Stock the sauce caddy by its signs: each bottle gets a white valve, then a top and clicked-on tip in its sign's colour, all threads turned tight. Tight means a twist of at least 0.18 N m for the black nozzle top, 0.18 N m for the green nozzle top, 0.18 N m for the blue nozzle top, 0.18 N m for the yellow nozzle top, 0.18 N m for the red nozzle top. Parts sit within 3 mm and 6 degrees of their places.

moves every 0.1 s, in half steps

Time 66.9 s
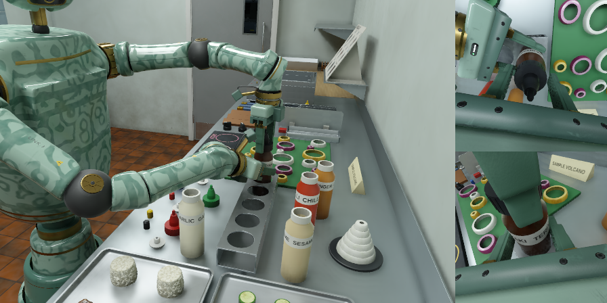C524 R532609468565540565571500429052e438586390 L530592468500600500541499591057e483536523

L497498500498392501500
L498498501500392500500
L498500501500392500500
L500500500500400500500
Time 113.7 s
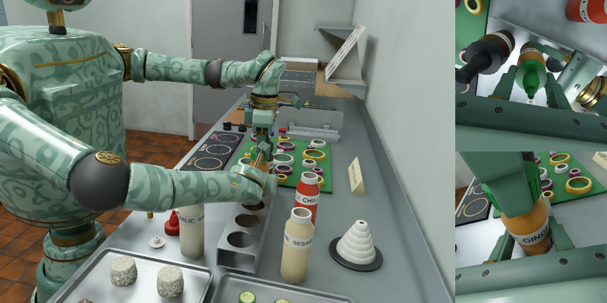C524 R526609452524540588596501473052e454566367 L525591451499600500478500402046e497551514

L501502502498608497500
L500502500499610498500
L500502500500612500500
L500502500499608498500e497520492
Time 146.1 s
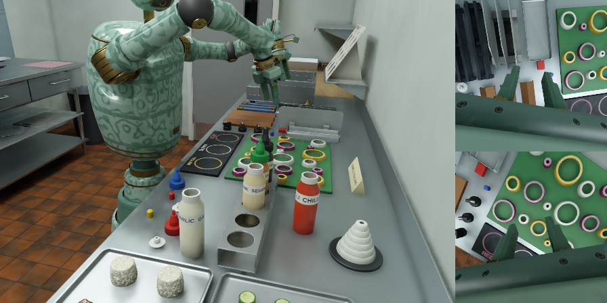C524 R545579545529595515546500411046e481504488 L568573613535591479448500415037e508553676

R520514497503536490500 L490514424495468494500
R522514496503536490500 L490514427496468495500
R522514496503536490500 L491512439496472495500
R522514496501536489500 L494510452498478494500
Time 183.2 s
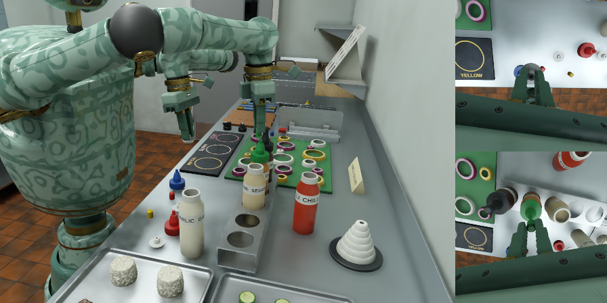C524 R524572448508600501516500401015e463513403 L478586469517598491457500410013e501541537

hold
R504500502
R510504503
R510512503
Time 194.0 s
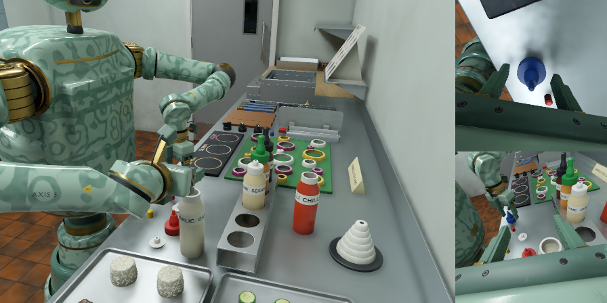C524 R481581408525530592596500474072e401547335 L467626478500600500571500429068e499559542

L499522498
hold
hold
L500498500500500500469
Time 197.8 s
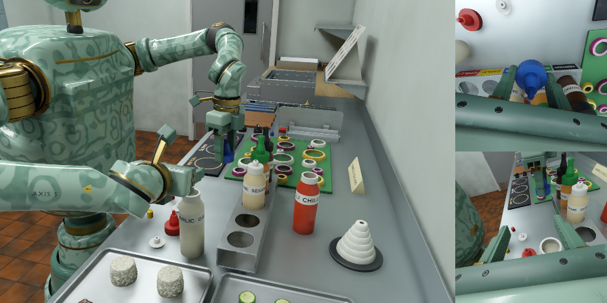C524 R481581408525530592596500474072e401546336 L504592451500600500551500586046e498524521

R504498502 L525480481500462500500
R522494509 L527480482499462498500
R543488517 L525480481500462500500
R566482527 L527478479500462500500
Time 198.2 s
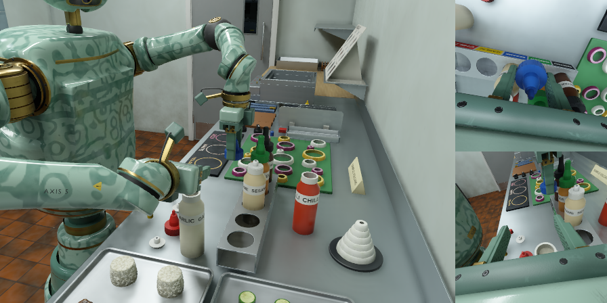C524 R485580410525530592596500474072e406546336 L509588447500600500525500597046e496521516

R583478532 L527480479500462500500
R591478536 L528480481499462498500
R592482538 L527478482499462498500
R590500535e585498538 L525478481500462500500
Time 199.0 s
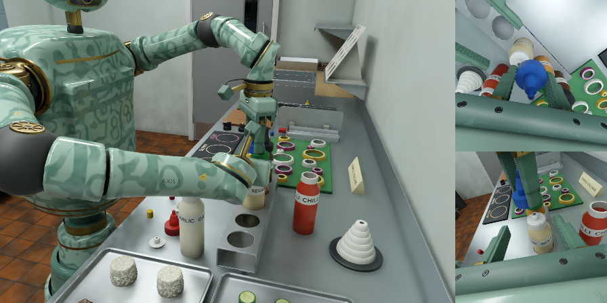C524 R518586423524530592597500474072e438551350 L521579438500600500469500595046e492519504

R507596502 L524494482502466499500e497528472
R500580500e503530510 L516512485499474498500e501532479
R497558500e506530511 L508528491499484498500e506534491
R498528501 L503522498
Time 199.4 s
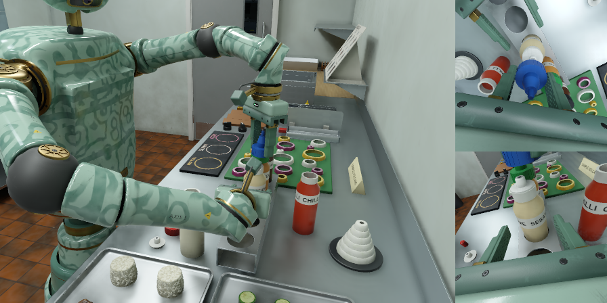C524 R519602423525530592596500474072e441559354 L525582435500600500451500587046e492525499

hold
hold
hold
R504506515 L490504497
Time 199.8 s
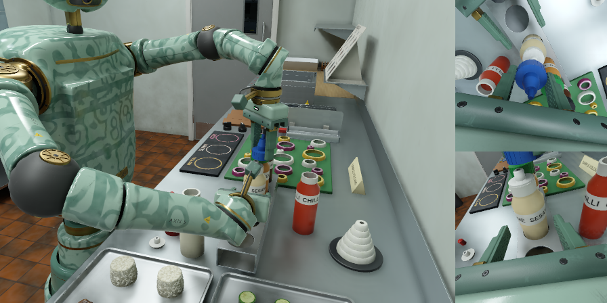C524 R519604423525531592596500474072e440560354 L525583435500600500450500587046e492526499

R510514530 L482510493
R512516539 L481512492501500502500
R510514540 L484510492
R508512537 L489512496
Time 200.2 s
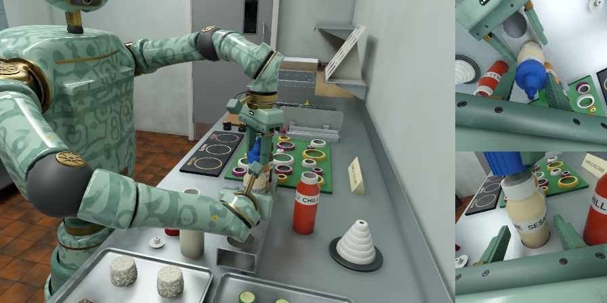C524 R521607430525531592597500474072e444563358 L522585433500600500450499587046e492527499

R509510531 L494514499
R505504519 L498516501
R500500507 L500514500
L499508498
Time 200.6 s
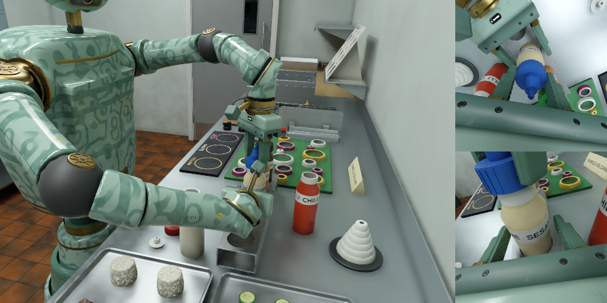C524 R522609435525531592596500474072e446564360 L521588433500600500450500587046e493528499

hold
L498506501
hold
L498502501
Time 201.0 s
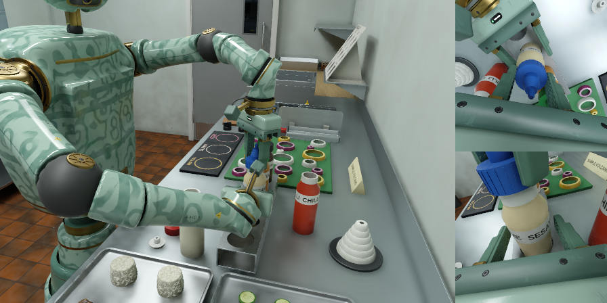C524 R522608435525531592596500474072e446564360 L521588433500600500450500587046e493528499

L500488500
L504472502
L512468509
L521476514
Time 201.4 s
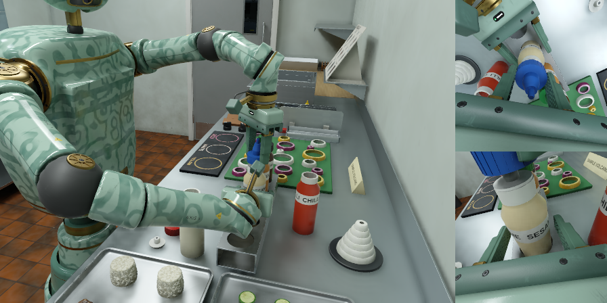C524 R522608434525531592596500474072e446564360 L522584434500600500450499587046e492526499

L516486511
hold
L500498500
hold
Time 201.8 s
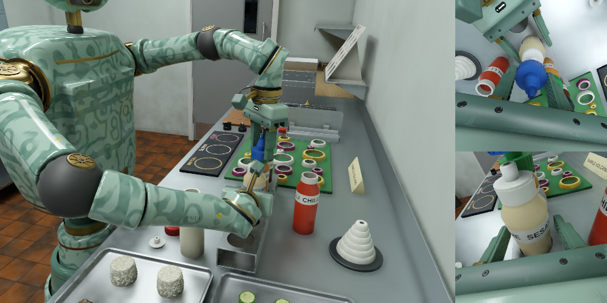C524 R522608435525531592596500474072e446564360 L525582435500600500450500587046e492526499

hold
L487510493
L475520487
L479522489
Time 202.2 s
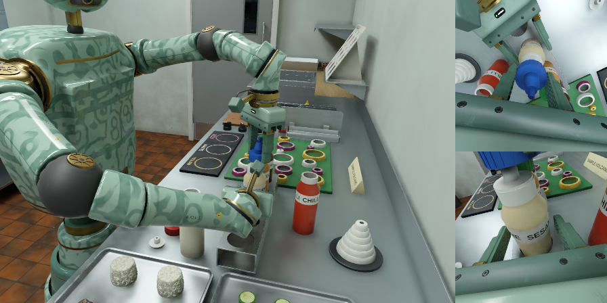C524 R522608435525531592596500474072e446564360 L522585433500600500450499587046e492527499

L492518496
L498516501
L500514503
L498508501
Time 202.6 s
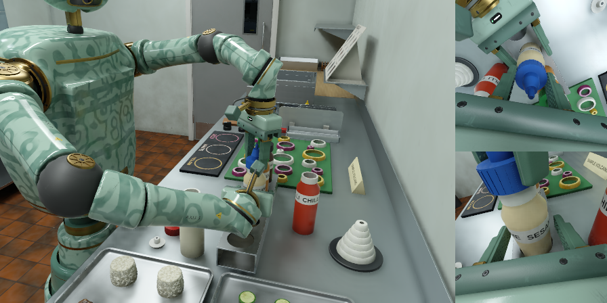C524 R522608435525531592596500474072e446564360 L521588433500600500450499587046e493528499

hold
hold
hold
R500500500500500500475 L500504500499500498504
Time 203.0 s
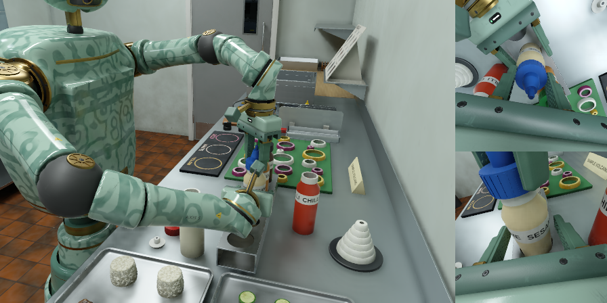C524 R522608435525531592596500474067e446564360 L521589433500600500450500587046e493529499

L500510500499506498500
L500508500500544500500
L500502500500584500500
L500502500500604500500
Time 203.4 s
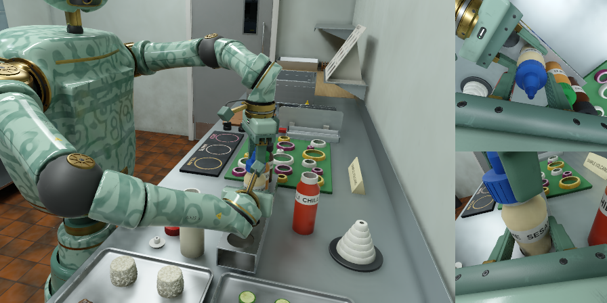C524 R522608434525531592596500474052e446564360 L521590433500600500488500599046e493531499

L498502501498608501500
L500502500498610501500
L500502500500610500500
L500502500499610498500
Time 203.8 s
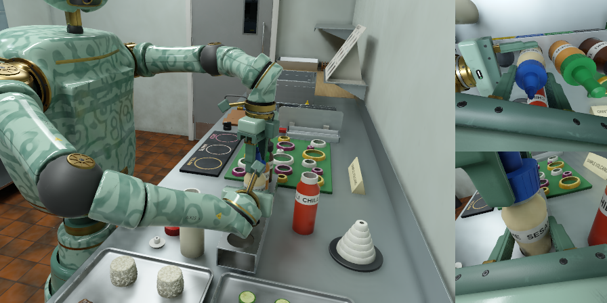C524 R522608434525530592596500474052e446564360 L521590433500600501563500578046e494537499

L500502500497610500500
L500502500497610500500
L500502500500610500500
L497502500500610500500
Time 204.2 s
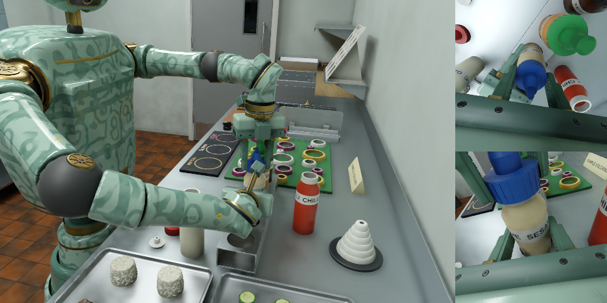C524 R522608434525530592596500474052e446564360 L522590433500600500600500509046e495542499

L500502500500608500500e499516498
L500502500497608500500
L500500500499608498500
L500500500499610498500
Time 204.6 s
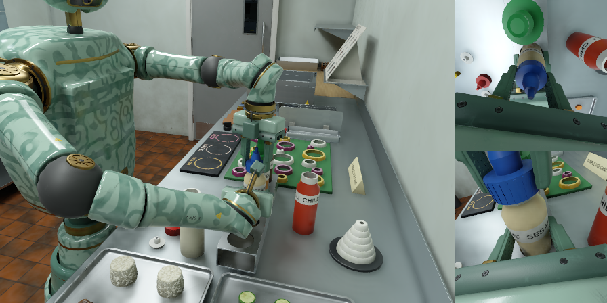C524 R522608434525530592596500474052e446565360 L521591433500600500576500435046e495546499

L500500500499608498500
L500500500499608498500
L500500500499608498500
L500500500499608498500
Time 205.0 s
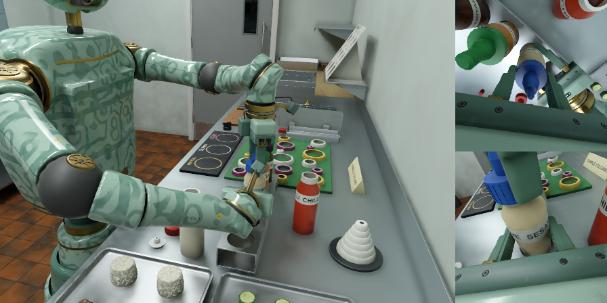C524 R522608434525530592596500474052e446565360 L522591433500600501508501400046e494550498

L498500501497610500500
L498500501497608500500
L499500498497610500500
L499500498499610498500
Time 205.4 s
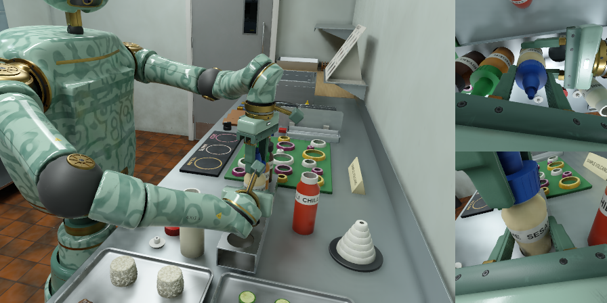C524 R522608435525530592596500474052e446565360 L522591433500600500434500425046e493555496

L497500500497608500500
L498500501498608501500e496510498
L498500501498610501500
L500500500498608501500
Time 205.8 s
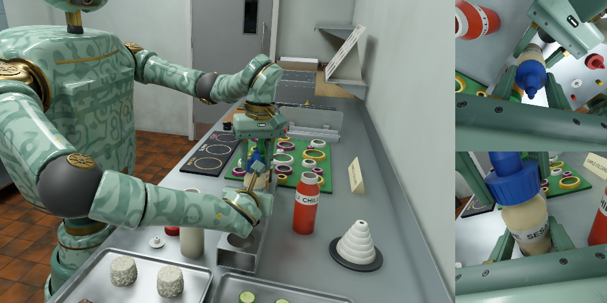C524 R522608435525530592596500474052e446564360 L522591433500600500400500494046e491557495

L498500501500602500511
L498500501500566500500
hold
L500500500500504500500
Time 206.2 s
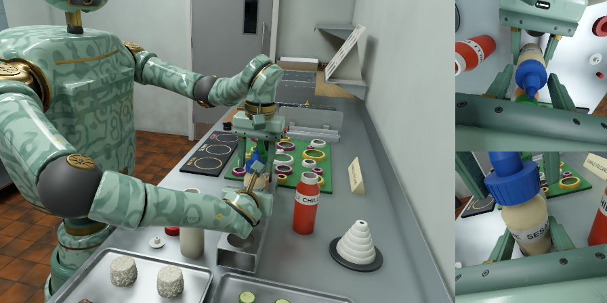C524 R522608434525530592596500474052e446565360 L521591433500600500406500533057e490560494

L500500500500492500500
L498500501500456500500
L498498501500416500500
L498498501500396500500
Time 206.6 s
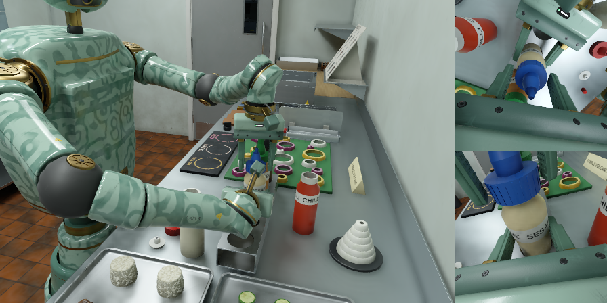C524 R522608434525530592596500474052e446565360 L521591433500600500400500494057e491558495

L500498500501392502500
L500500500501390502500
L499498498500390500500
L498498501500392500500
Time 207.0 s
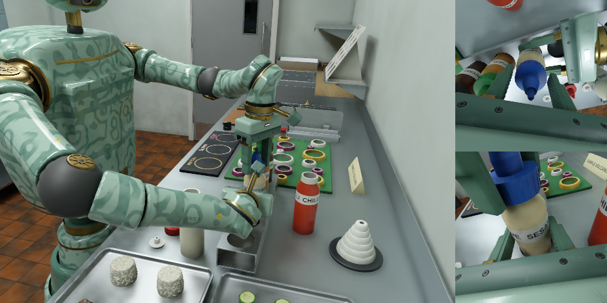C524 R522608434525530592596500474052e446565360 L521591433500600500435500424057e493554497

L498498501500394500500
L498498501501392502500
L497500500501392502500
L500500500500392500500
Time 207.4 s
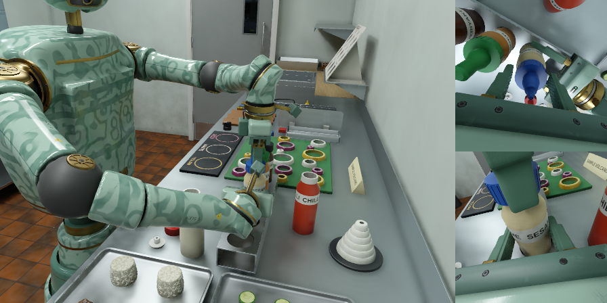C524 R522608434525530592596500474052e446565360 L521591433500600500509500400057e494550498

L500500500500392500500
L498498501500392500500
L498498501501392502500
L498498501501392502500
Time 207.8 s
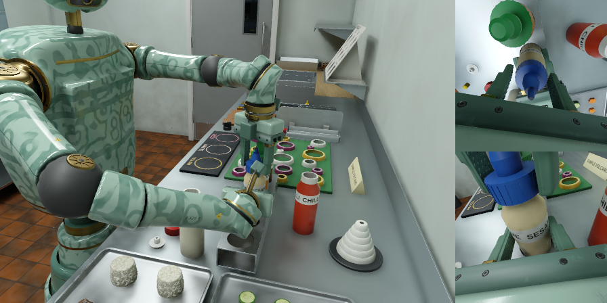C524 R522608434525530592596500474052e446565360 L521591433500600500577500436057e495545499

L500498500500392500500
L500498500500392500500
L498498501500392500500
L498500501501394502500
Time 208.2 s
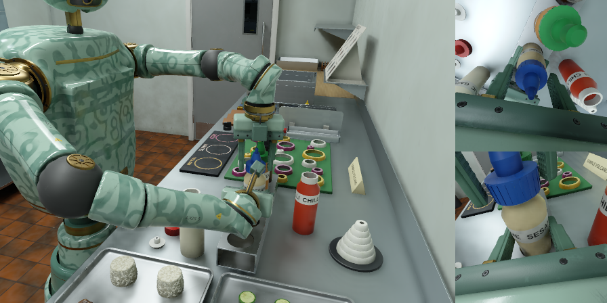C524 R522608434525530592596500474052e446565360 L521591433500600500599500510057e495541500

L498500501501394502500
L500500500500392500500
L500498500500390500500
L498498501500392500500
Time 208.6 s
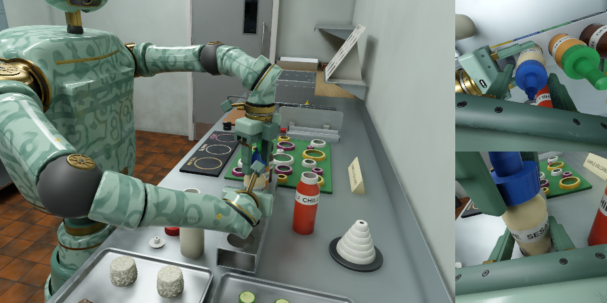C524 R522608434525530592596500474052e446565360 L522591433500600500563500578057e494536500

L498498501500392500500
L498500501500390500500
L498500501501398502500e492472493
L500498500500438500500
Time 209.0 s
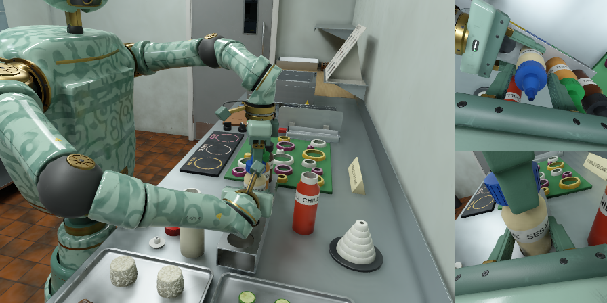C524 R522608434525530592596500474052e446565360 L521591433500600501494499600057e493531499

L500498500500476500500
hold
L498500501500502500483
hold
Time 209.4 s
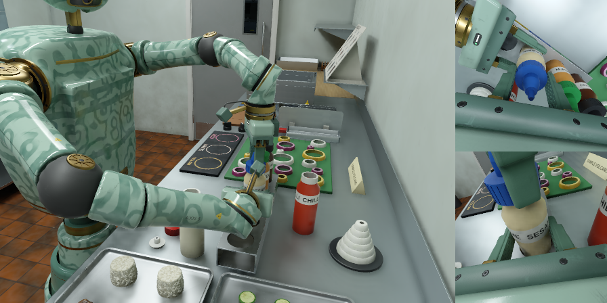C524 R522608434525530592596500474052e446565360 L521591433500600500490500599046e493530499

hold
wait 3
L500498500498544501500
L500498500498588501500
L500498500497606500500
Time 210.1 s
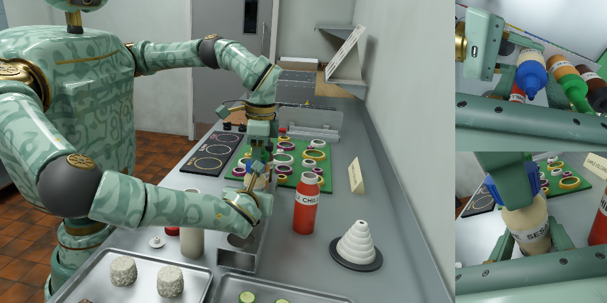C524 R522608434525530592596500474052e446564360 L522591433500600500521500598046e494533499

L497498500499606498500
L497498500499608498500
L499498498498610501500
L500498500498606501500
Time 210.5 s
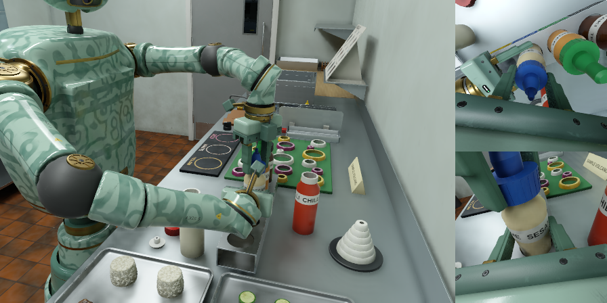C524 R522608434525530592596500474052e446565360 L522591433500600500584500554046e495538500

L498498501497608500500
L497498500499610498500
L497498500500608500500
L499498498500606500500
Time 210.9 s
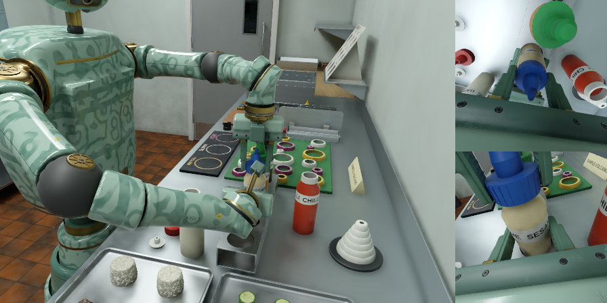C524 R522608434525530592596500474052e446565360 L522592433500600500597500478046e495543499

L498498501498606501500
L498498501498608501500
L498498501499610498500e499514498
L497498500499608498500
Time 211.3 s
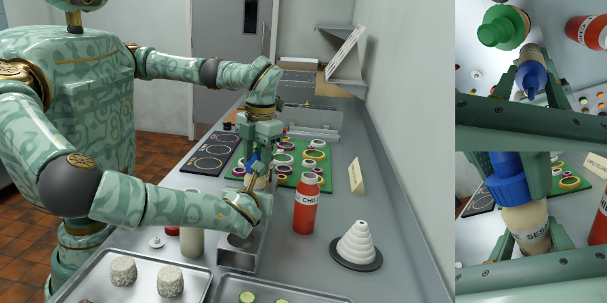C524 R522608434525531592596500474052e446564360 L522592433500600500553500415046e494548499

L498498501500608500500
L498498501500606500500
L500498500497608500500
L500498500497610500500
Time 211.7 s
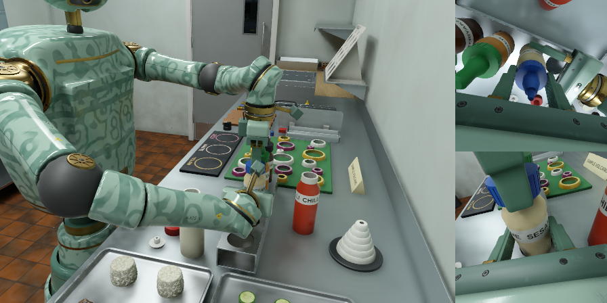C524 R522608434525530592596500474052e446564360 L522592433500600500477500403046e493552498

L500498500497610500500
L497498500499606498500
L497498500499606498500
L498498501497610500500
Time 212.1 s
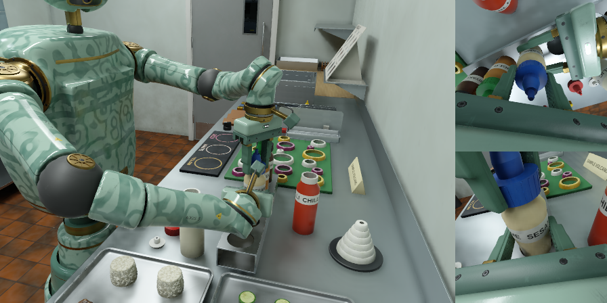C524 R522608434525530592596500474052e446564360 L521592433500600501415501447046e492556496

L500498500498610501500
L498498501500608500500
L497498500500600500511
L498498501500564500500
